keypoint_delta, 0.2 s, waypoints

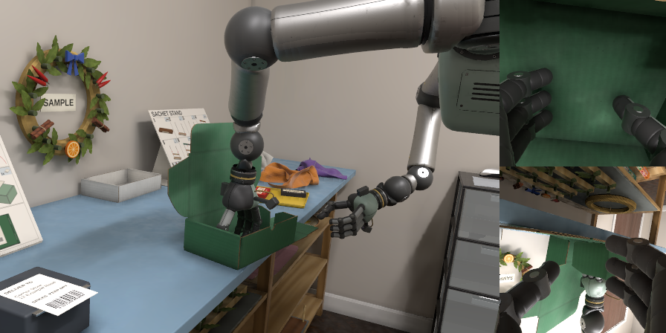R 250 354 1185, -86 38 -33, 43 22 -87, 44, tips 0 -32 145, 23 30 147, 0 30 147, -23 30 147. L -5 369 1014, -4 100 4, -55 1 -83, 59, tips 0 39 145, 23 -36 146, 0 -38 146, -23 -37 147. Base. Camera 391, 2 18 98, 100 -8 0

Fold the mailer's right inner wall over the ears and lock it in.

R527553484493470526470466526t500502500i500500500m500500500r500499500 L502510500492497491497501499i500495502m500500500r500500500 B500500500
